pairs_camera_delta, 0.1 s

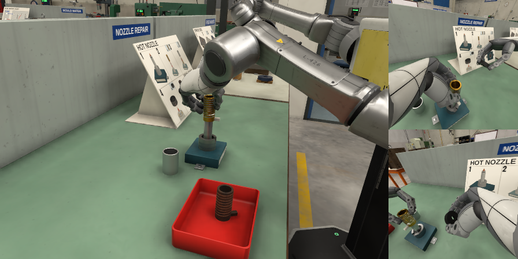R 54 -145 887, -16 94 -30, -98 -11 16, 32, tips 15 26 134, 25 74 136, 7 75 135, -11 68 131. L 36 -67 737, 29 51 81, 86 23 -46, 24, tips 15 -29 134, 26 -68 135, 6 -70 136, -11 -63 131. Camera 374, 4 -92 -38

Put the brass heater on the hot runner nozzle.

R: position x=+0 y=+0 z=+0 grip=-15 thumb thumb_x=+4 thumb_y=+24 thumb_z=-7 index index_x=-1 index_y=-16 index_z=-5 middle middle_x=+0 middle_y=-7 middle_z=-2 ring ring_x=+0 ring_y=+1 ring_z=+0 | L: position x=+1 y=+5 z=+2 grip=-15 thumb thumb_x=+0 thumb_y=-29 thumb_z=-10 index index_x=-3 index_y=+16 index_z=-6 middle middle_x=+0 middle_y=+12 middle_z=-4 ring ring_x=+0 ring_y=+0 ring_z=+0
